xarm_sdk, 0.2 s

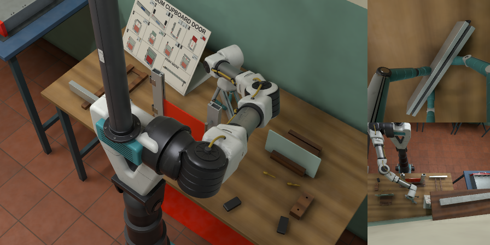R 614 99 23, 1 1 -100, 77 -64 0, 46, tips 0 0 195, 35 26 200, -35 26 199. Base. Camera -484 -554 1569, 48 38 -79, 62 -79 0
arm.set_servo_cartesian([614.1, 98.6, 22.7, 179.9, -0.5, 50.3])
arm.set_gripper_position(222)
arm.move_thumb(0.0, -0.2, 195.2)
arm.move_index(35.4, 25.5, 199.6)
arm.move_middle(-35.3, 25.8, 199.2)
base.move(0.0, 0.0, 0.0)

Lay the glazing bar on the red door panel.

arm.set_servo_cartesian([615.8, 97.2, 41.4, 180.0, -0.4, 50.3])
arm.set_gripper_position(231)
arm.move_thumb(0.0, 30.1, 179.3)
arm.move_index(30.5, -1.3, 195.8)
arm.move_middle(-30.4, -0.8, 195.4)
base.move(0.0, -0.1, 0.0)
